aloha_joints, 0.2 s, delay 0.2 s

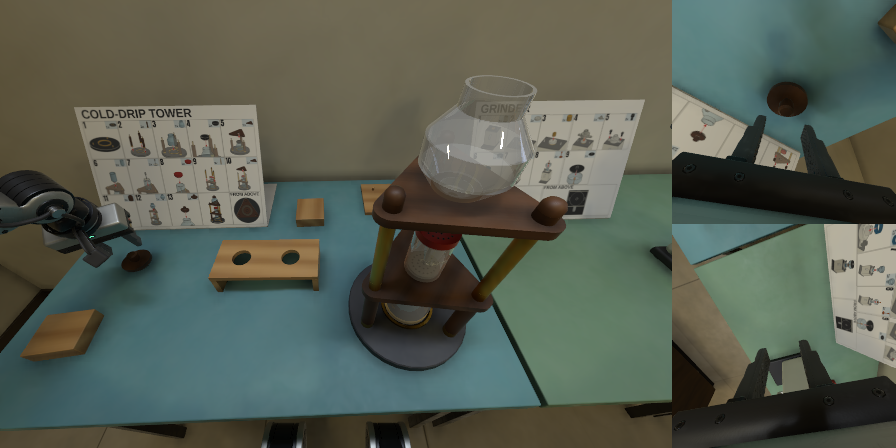R joints 129 64 -112 77 -87 109 -80, 439 -482 347, -1 -17 -99, 100 -4 0, 38. L joints 86 76 -106 96 -113 57 -121, 467 468 71, 33 18 -93, -48 88 0, 45. Torso joints 342. Base. Head 0 46. Camera 121 0 496, 69 0 -72, 0 -100 0
[1.501, 1.334, -1.856, 1.682, -1.976, 0.989, -2.117, 0.41, 2.255, 1.115, -1.952, 1.335, -1.522, 1.911, -1.390, 0.35, 0.342, 0.000, 0.000, 0.000, 0.000, 0.803]

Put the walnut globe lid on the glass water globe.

[1.466, 1.313, -1.867, 1.656, -1.992, 0.947, -2.100, 0.41, 2.255, 1.116, -1.952, 1.336, -1.522, 1.911, -1.390, 0.35, 0.342, 0.000, 0.000, 0.000, 0.000, 0.804]
